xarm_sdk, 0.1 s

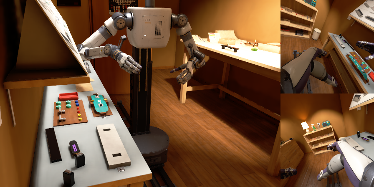R 487 -207 1024, 40 77 -51, 92 -35 19, 96, tips 15 -12 123, 21 106 124, 4 106 125, -13 107 122, -28 104 102. L 462 26 957, -15 -87 -47, -99 12 10, 96, tips 15 12 123, 21 -106 124, 4 -106 125, -13 -107 122, -28 -104 102. Base. Camera 1679 -591 1347, -89 29 -36, 30 95 2
right.set_servo_cartesian([487.1, -206.6, 1024.3, 159.3, -57.3, 86.9])
right.set_gripper_position(850)
right.move_thumb(15.0, -12.1, 123.1)
right.move_index(21.1, 105.7, 124.2)
right.move_middle(4.0, 106.4, 125.3)
right.move_ring(-12.5, 106.7, 121.6)
right.move_little(-28.1, 104.4, 102.2)
left.set_servo_cartesian([461.7, 25.6, 957.1, 167.4, -61.2, -85.8])
left.set_gripper_position(850)
left.move_thumb(15.0, 12.0, 123.1)
left.move_index(21.1, -105.6, 124.2)
left.move_middle(4.0, -106.2, 125.3)
left.move_ring(-12.6, -106.9, 121.5)
left.move_little(-28.1, -104.4, 102.2)
base.move(0.0, 0.0, 0.0)

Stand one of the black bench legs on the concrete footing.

right.set_servo_cartesian([488.2, -206.7, 1023.6, 159.5, -57.3, 86.8])
right.move_thumb(14.9, -12.0, 123.1)
right.move_index(21.1, 105.6, 124.3)
right.move_ring(-12.6, 106.7, 121.6)
left.set_servo_cartesian([462.7, 25.4, 956.6, 167.3, -61.2, -85.7])
base.move(9.7, 0.0, -0.8)
